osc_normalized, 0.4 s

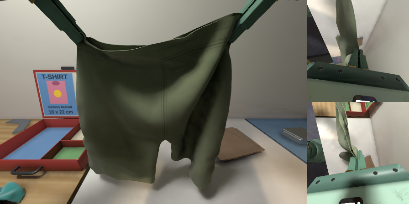R 486 -162 524, 38 42 -82, 91 1 42, 4. L 486 160 522, 38 -43 -82, 91 -1 42, 4. Base. Head 0 24. Camera 222 0 487, 91 0 -41, 0 -100 0

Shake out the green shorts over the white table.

[0.002, 0.000, -0.001, 0.000, 0.000, 0.000, 0.94, 0.003, 0.000, -0.001, 0.000, 0.000, 0.000, 0.91, -0.246, -0.001, 0.000, 0.000, 0.000]
